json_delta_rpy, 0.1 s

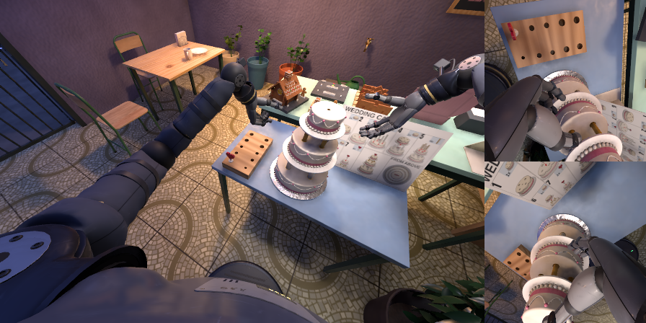R 677 -287 375, 16 91 -37, -4 -37 -93, 96, tips 15 -20 119, 21 113 120, 4 114 121, -12 114 117, -28 112 97. L 655 16 342, 28 -89 -35, -15 -40 90, 41, tips 15 -9 125, 15 -86 126, 6 -44 75, -10 -40 66, -21 -39 60. Base. Head 13 52. Camera 124 17 710, 60 14 -78, 22 -97 0

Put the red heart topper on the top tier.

{"left": {"position": {"x": 2.0, "y": 8.7, "z": -7.3}, "rotation": {"roll": 0.7, "pitch": -2.7, "yaw": -2.6}, "grip": 0.26, "thumb": {"thumb_x": 0.0, "thumb_y": -1.9, "thumb_z": 0.1}, "index": {"index_x": 0.0, "index_y": 3.4, "index_z": 0.1}}}
